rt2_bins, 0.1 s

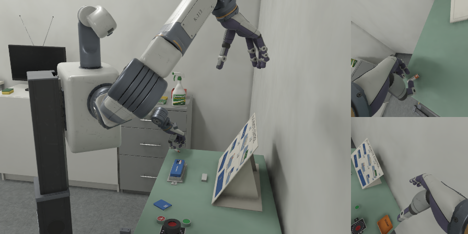R 369 -422 587, 0 0 -100, 100 0 0, 96, tips 15 -12 123, 21 106 124, 4 106 125, -13 107 122, -28 104 102. L 534 319 14, 0 0 -100, -97 -26 0, 10, tips 18 -29 107, 18 -65 108, 7 -43 74, -10 -40 66, -21 -39 59. Base. Camera -166 -1198 733, 39 87 -31, 91 -40 3

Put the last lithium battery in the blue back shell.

0 128 128 128 128 128 128 0 128 128 128 128 128 128 128 128 128 128 128 128 128 128 128 128 128 124 128 128 128 228 128 128 128 128 128 128 128 128 128 128 128 128 128 128 128 128 128 128
